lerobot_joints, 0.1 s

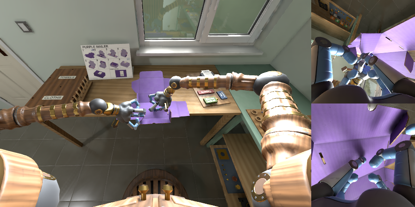R joints 36 83 -111 103 96 -48 13, 613 6 841, -7 46 -89, 69 67 29, 14, tips 0 1 178, 34 0 132, 0 34 132, -34 0 132. L joints 70 82 -118 132 69 -28 -32, 519 91 908, 24 -70 -67, 20 71 -67, 16, tips 0 1 179, 34 0 132, 0 -34 133, -35 0 132. Torso joints 324. Base. Head 0 52. Camera 108 1 1562, 62 0 -79, 0 -100 0
{"right_j1.pos": 36.5, "right_j2.pos": 83.4, "right_j3.pos": -111.4, "right_j4.pos": 103.0, "right_j5.pos": 95.6, "right_j6.pos": -47.8, "right_j7.pos": 13.2, "right_grip.pos": 7, "right_thumb_x.pos": 0.0, "right_thumb_y.pos": 0.5, "right_thumb_z.pos": 178.5, "right_index_x.pos": 34.1, "right_index_y.pos": 0.4, "right_index_z.pos": 132.4, "right_middle_x.pos": 0.0, "right_middle_y.pos": 34.5, "right_middle_z.pos": 131.8, "right_ring_x.pos": -34.4, "right_ring_y.pos": 0.1, "right_ring_z.pos": 131.9, "left_j1.pos": 69.7, "left_j2.pos": 81.8, "left_j3.pos": -118.2, "left_j4.pos": 132.3, "left_j5.pos": 69.4, "left_j6.pos": -27.8, "left_j7.pos": -31.7, "left_grip.pos": 8, "left_thumb_x.pos": 0.0, "left_thumb_y.pos": 1.0, "left_thumb_z.pos": 179.2, "left_index_x.pos": 34.1, "left_index_y.pos": -0.2, "left_index_z.pos": 132.3, "left_middle_x.pos": 0.5, "left_middle_y.pos": -34.5, "left_middle_z.pos": 132.5, "left_ring_x.pos": -34.7, "left_ring_y.pos": 0.2, "left_ring_z.pos": 132.2, "t1.pos": 324.5, "forward.pos": 0.0, "left.pos": 0.0, "turn_left.pos": 0.0, "pan.pos": -0.1, "tilt.pos": 51.9}

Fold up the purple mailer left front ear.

{"right_j1.pos": 36.0, "right_j2.pos": 83.0, "right_j3.pos": -112.0, "right_j4.pos": 102.2, "right_j5.pos": 95.0, "right_j6.pos": -47.6, "right_j7.pos": 13.4, "right_grip.pos": 15, "right_thumb_x.pos": 0.0, "right_thumb_y.pos": -15.5, "right_thumb_z.pos": 185.5, "right_index_x.pos": 34.1, "right_index_y.pos": 0.4, "right_index_z.pos": 132.3, "right_middle_x.pos": 0.1, "right_middle_y.pos": 34.7, "right_middle_z.pos": 132.5, "right_ring_x.pos": -34.4, "right_ring_y.pos": 0.1, "right_ring_z.pos": 131.8, "left_j1.pos": 71.8, "left_j2.pos": 80.4, "left_j3.pos": -116.6, "left_j4.pos": 135.3, "left_j5.pos": 65.6, "left_j6.pos": -30.6, "left_j7.pos": -26.7, "left_grip.pos": 8, "left_thumb_x.pos": 0.0, "left_thumb_y.pos": 0.0, "left_thumb_z.pos": 179.2, "left_index_x.pos": 33.9, "left_index_y.pos": 0.0, "left_index_z.pos": 132.9, "left_middle_x.pos": 0.2, "left_middle_y.pos": -34.4, "left_middle_z.pos": 131.8, "left_ring_x.pos": -34.0, "left_ring_y.pos": -0.1, "left_ring_z.pos": 131.6, "t1.pos": 323.3, "forward.pos": 0.1, "left.pos": 0.0, "turn_left.pos": 0.0, "pan.pos": -0.2, "tilt.pos": 52.0}
